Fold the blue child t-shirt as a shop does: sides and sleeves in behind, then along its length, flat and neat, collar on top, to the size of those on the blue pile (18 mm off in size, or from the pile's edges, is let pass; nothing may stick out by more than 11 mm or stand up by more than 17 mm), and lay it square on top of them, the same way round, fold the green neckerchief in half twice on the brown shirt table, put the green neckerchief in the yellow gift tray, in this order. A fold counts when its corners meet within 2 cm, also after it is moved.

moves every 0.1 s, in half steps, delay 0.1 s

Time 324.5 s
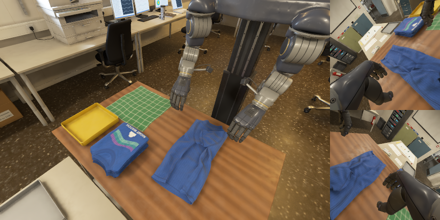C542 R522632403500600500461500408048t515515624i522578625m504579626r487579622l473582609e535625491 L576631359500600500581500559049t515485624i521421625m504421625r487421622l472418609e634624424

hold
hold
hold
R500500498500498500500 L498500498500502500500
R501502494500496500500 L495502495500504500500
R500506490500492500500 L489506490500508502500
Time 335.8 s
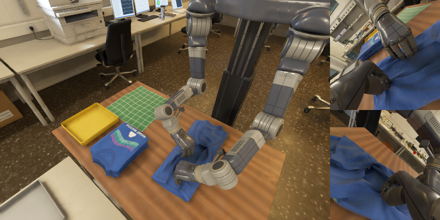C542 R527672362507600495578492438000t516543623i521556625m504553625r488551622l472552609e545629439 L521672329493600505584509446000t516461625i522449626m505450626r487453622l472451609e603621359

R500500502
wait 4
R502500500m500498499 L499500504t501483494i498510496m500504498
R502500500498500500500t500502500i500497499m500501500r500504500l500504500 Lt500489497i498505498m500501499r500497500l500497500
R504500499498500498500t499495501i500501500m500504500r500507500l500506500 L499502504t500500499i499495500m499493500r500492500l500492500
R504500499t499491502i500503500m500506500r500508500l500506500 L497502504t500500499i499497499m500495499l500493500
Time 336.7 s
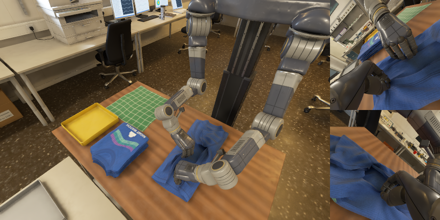C542 R527673361507600494578491438000t516543623i521557625m504554625r488553622l472554609e545629439 L521672330493600505584509447000t515461625i522448626m504450626r487451622l472449609e603621359

R504500499t499488501i500505500m500507500r500508500l501507500 L497502506502500502500t500508499i499490499m500489499r501491500l500489500
R506500499498500500500t500493501i500504500m500504500r500505500l500506500 L497500506t500504499i500496499m500497500r500496500l500496500
R507500497496500497500t500494500i500505500m500505500r500505500l500507500 L497500506502500502500t500509500i500492500m500492500r500491500l501493500
R504500499r500504500l500505500 L495498503t500504500i500496500m500496500r500494500l501495500
R504498499498500498500t500496500i500505500m500505500r500505500l500505500 L495498503502500502500t500507500i500493500m500493500r500492500l500492500
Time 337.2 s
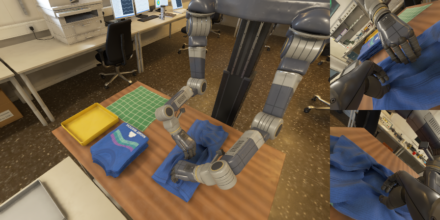C542 R528673360508599493578489438015t515531624i521562625m504562625r488562622l472564609e545629439 L520673330491599506584511447011t515466624i521440625m504440625r487441622l472439609e603621359

R504498499498500498500t500497500l500504500 L497498506501500504500t500504500i500496500m500496500r500496500l500495500
R504498499496500497500t500496500i500504500m500504500r500504500l500504500 L497498506t500505500i500496500m500495500r500495500l500495500
R504496499498500498500t500496500i500503500m500503500r500503500l500503500 L497496504502500502500t500504500i500497500r500496500l500496500
R504492501l500502500e506498491 L497492504
R504488501i500502500m500502500r500502500l500502500 L499488504498500500500t500502500i500498500m500498500
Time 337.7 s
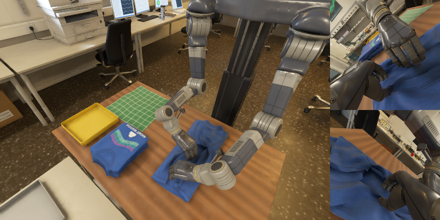C542 R529672360511599492577486438028t515525624i521568625m504568625r488569622l472571609e545629439 L518672331489599508584514447028t515474624i521432625m504432625r487431622l472429609e602621359

R504482501502500502500 L500482502498500498500
R502478500t500499500 L500478502499500496500t500501500i500499500r500499500l500499500
R502476500502500502500r500501500l500501500 L499474504
R502476500502500502500t500498500i500501500m500501500r500501500l500501500 L499474504496498497500t500502500i500499500m500499500r500499500l500499500
R498478502501502504500 L504478501496496497500l500499500
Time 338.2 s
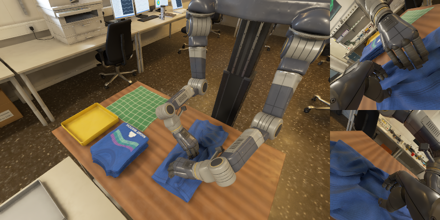C542 R530667359509599493578488438031t515524624i521570625m504570625r487571622l472573609e546628438 L518667331491599506584511447031t515476624i521430625m504430625r487429622l472428609e602621359

R491478503503506505500i500501500m500501500r500501500l500501500 L506478499498494498500i500498500m500499500r500499500l500499500
R484478501504510503500 L511478498499490496500l500499500
R474476500502516502500t501499500i500501500m500501500r500501500l500501500 L515478494499484496500t500501500m500499500r500499500l500499500
R468478499502520502500l500501500 L518476491498480498500
R464478498502524502500t500499500i500501500m500501500r500501500l500501500 L520476489498476498500t500501500i500499500m500499500r500499500l500499500
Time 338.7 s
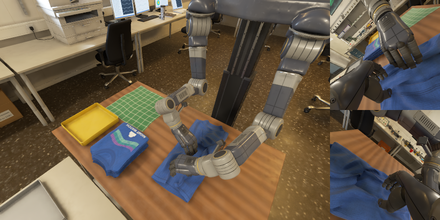C542 R525661359505600495571492430034t515522624i521571625m504571625r487572622l472574609e545628437 L520661330493600503589507456034t515478624i521428625m504429625r487428622l472426609e605623361

R460478496502526502500t500499500l500501500 L522478491499474496500
R458478495502528502500t500499500i500501500m500501500r500501500l500501500 L522478489499472496500t500501500m500499500r500499500l500499500
R460480494504528503500 L522480489500472498500
R463484492504528503500t500499500i500501500m500501500r500501500l500501500 L520484489500472498500t500501500i500499500m500499500r500499500l500499500
R467486489502526500500 L518486491498472498500
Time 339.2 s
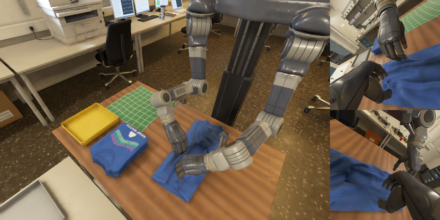C542 R514656357502600496552496414037t515521624i521573625m504573625r487573622l472575609e545627434 L526656327495600501598505480036t514479624i521427625m504427625r487427622l472425609e610626366

R472488487502524500500t500499500i500501500m500501500r500501500l500501500e503492480 L513488492498474498500t501501500m500499500r500499500l500499500
R474492484502524502500e505490481 L509490493500474498500
R475494480502524502500t500499500l500501500 L507494493500474498500t500501500l500499500
R475494478502524500500 L504494490500474498500
R473494476500526500500t500499500i500501500m500501500r500501500 L502494488500472498500t500501500i500499500m500499500r500499500
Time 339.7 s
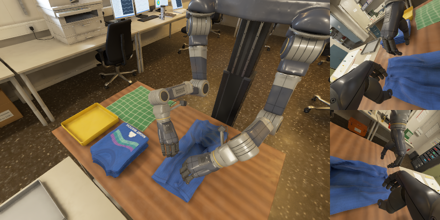C542 R506654352501600498530498405039t515520624i521574625m504574625r487574622l472576609e545625429 L529653324497600500600503505038t515480624i521426625m504426625r487426622l472424609e612627370

R472494475500526502500 L498494486500470498500
R472494473502528502500t500499500l500501500 L499494484498470498500t500501500l500499500
R472494471502528500500 L497494483498472498500
R474494474500526500500t500499500 L497496483500472498500
R475496476500524502500 L497496483500474498500
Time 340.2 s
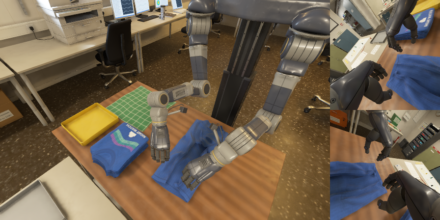C542 R498653344501600499505499400040t515519624i521575625m504575625r487575622l472577609e545622423 L529652319499600500595501532040t515481624i521426625m504425625r487425622l472423609e611627371

R477496478502522502500 L496496485500476498500
R481496481502518500500 L496496489500480500500
R484496483500514500500i500501500m500501500r500501500 L497498491500482500500t500501500i500499500m500499500r500499500l501499500
R489498490500510500500 L499498494500488500500
R495498495500508502500 L498498498500494500500
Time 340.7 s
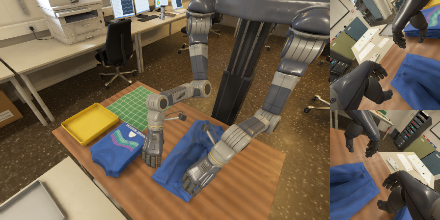C542 R493652338500600500488500401041t515519624i521575625m504575625r487576622l472577609e545619418 L528652315500600500586500551041t515481624i521425625m504425625r487425622l472422609e609627370

R498498498 L500498500
hold
hold
hold
R500502500500502498500 L498502500500498500500
R500506498499504496500 L496506499502496500500
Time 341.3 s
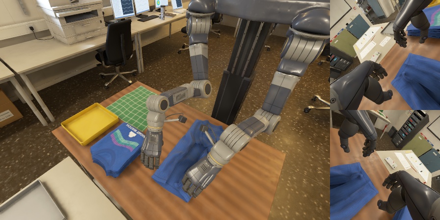C542 R492652338500600500485500401042t515519624i521575625m504576625r487576622l472577609e545619418 L528652315500600500585500552042t515481624i521425625m504424625r487424622l473422609e609627370

R499512492499506494500e502492488 L492512497504492503500
R500518488499508494500 L489518494506490503500
R499522484499510492500 L487522492508490503500
R499526484500510490500 L487526490509488506500
R499528484498510489500 L487530490509488506500
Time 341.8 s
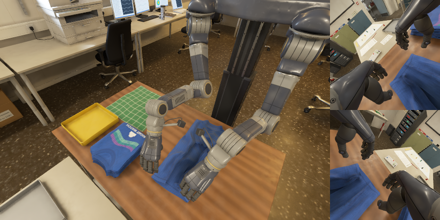C542 R492657334507600500478501403042t515519624i521576625m504576625r487576622l472577609e544617415 L525656313497600506581499559042t515481624i521425625m504424625r487424622l473422609e607626369

R499528484497512491500 L485530492507488505500
R499528484497512491500 L487528492507488505500
R498526486499510494500 L491526493505490505500
R499524492499508496500 L493524495504492503500
R501522496498504498500 L494522499502494502500
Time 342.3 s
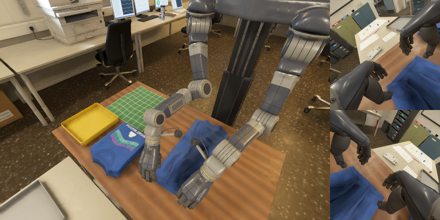C542 R492665329514599498468502405042t515519624i521576625m504576625r487576622l472577609e543615413 L521665310492599512574498567042t515481624i521425625m504424625r487424622l473422609e605626368

R500520500 L498518500
R500516500 L502518502500500500500
R502516502 L502518502
R500516502 L502516502
R500516502 L500516502
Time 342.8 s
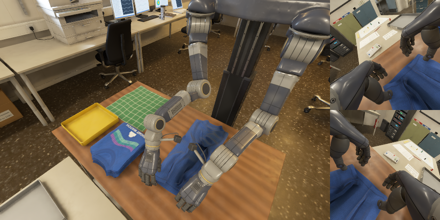C542 R492670329515599497467502406042t515519624i521576625m504576625r487576622l472577609e542616413 L520670310491599513573498568042t515481624i521425625m504424625r487424622l473422609e606626369

R502514502 L500514502
R502512502 L500512502
R502510502 L502510502
R500508502 L502508502
R500504502r500497500l500498500 L502504502t500498500i500502500m500502500r500502500l500502500
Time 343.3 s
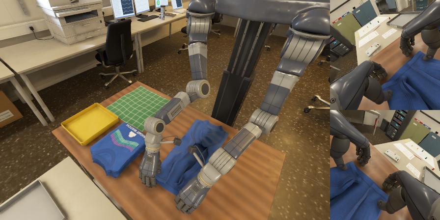C542 R492674328515599497467502405042t515519624i521576625m504576625r487576622l472577609e541616414 L520674310491599513573498568042t515481624i521425625m504424625r487424622l473422609e606626369

R501502504t501505500i500497500m500499500r500494500l500495500 L502500502t500496500m500501500r500505500l500505500
R503502507t501511498i499494499m500497499 L503500505t501491499i500504500m500502500r500505500l500505500
R503500507t501516497i499492499m500496499 L503500505t501485497i500507499m500504499r500504500l500504500
R503500505t500512498m500496500r500498500l501498500 L503500505t501489498r500503500l500503500
R503500505t500510498i500494499m500496500r500497500l501497500 L503500505t500490498i500506499m500505499r500503500l500503500
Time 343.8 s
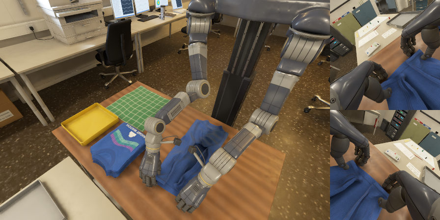C542 R492674329515599497467502405025t516530622i520569625m504572624r487570622l472572609e541617414 L521674310491599513573498568026t516470622i521431625m504428625r487430622l473428609e606626370

R501498506t499494502i501500501m500497501r500498500l500498500 L505498505t500492498i499506499m500505499r500504500l500504500
R501498506t499494502m500500501r500496500l500496500 L505498505t500493499
R503500507t500501500i500498500m500499500 Lt500494499i500504500m500504500r500504500l500504500
R503500507t501512497i499493498m500497499r500497500l500496500 L503498505t500496499i500503499m500504500r500503500l500503500
R503500507t501514497i499492498m500496499r500498500 L505498505t500496499i500504499m500504500r500503500l500504500
